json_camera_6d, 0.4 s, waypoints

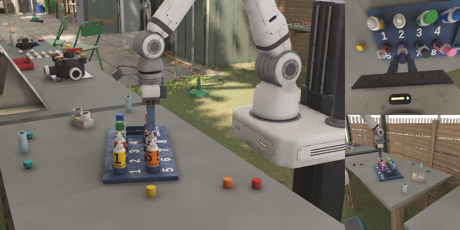R -60 25 1238, 1 95 32, -10 -32 94, 23. Base. Camera 1383, -1 -95 -32
{"arm": {"position": [-0.060, 0.025, 1.238], "rotation": [-0.995, 0.044, -0.088, -0.097, -0.317, 0.943], "gripper": 0.023}, "base": [0.000, 0.000, 0.000]}

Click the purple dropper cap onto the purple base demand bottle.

{"arm": {"position": [-0.060, 0.044, 1.244], "rotation": [-0.995, 0.038, -0.089, -0.097, -0.314, 0.944], "gripper": 0.012}, "base": [0.000, 0.000, 0.000]}
